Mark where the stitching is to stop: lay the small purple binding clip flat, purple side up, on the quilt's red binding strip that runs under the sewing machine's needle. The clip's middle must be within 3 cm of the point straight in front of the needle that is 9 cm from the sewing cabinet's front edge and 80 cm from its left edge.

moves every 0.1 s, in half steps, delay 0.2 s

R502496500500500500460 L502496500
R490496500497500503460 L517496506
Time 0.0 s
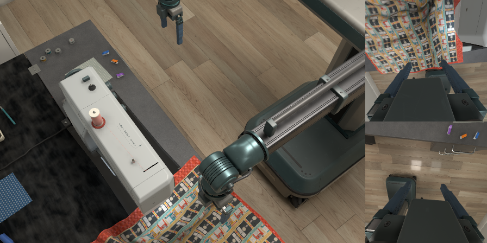C562 R490754471500600500443500582080e515691476 L518754321500600500442500582080e539691337

R472496495494500509460 L539496516
R454494493488502516500 L566496525
R440492491485502521461 L581496530
R434488492484502523500 L588496534
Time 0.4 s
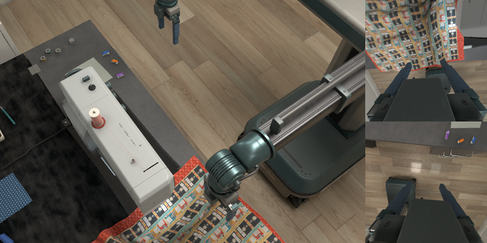C562 R484754470494600496443500582059e513691477 L526754324500600500442500582080e546691340

R432486491486502523500 L590496535
R433484489486502523500 L590496535
R433480489484504523500 L590496535
R435478490484504523500 L590496535
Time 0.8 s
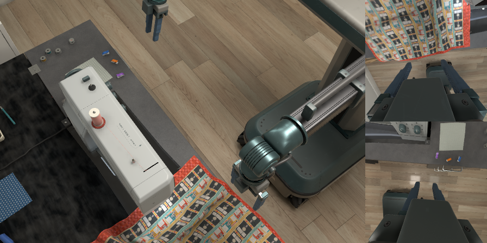C562 R469752467477596485444500583034e508691481 L545754332500600500442500582080e565691348

R435474490486502523500 L591496533
R433472489486502523500 L589498532
R433470489486502523500 L588498534
R440470491487502519500 L581498530
